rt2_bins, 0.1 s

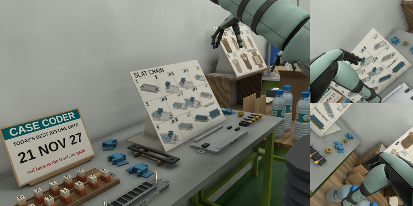R 363 -428 205, 0 0 -100, 100 0 0, 61, tips 13 -11 103, 13 89 104, 5 37 63. L 458 -94 336, 0 0 -100, -100 0 0, 81, tips 13 10 103, 18 -89 104, 3 -90 105. Base. Camera -29 846 395, 65 -71 -25, -74 -67 -5

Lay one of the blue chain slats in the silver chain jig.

0 128 128 128 128 128 128 63 128 128 128 128 128 128 128 128 128 128 128 128 128 128 128 0 128 128 128 128 128 128 128 128 128 128 128 128
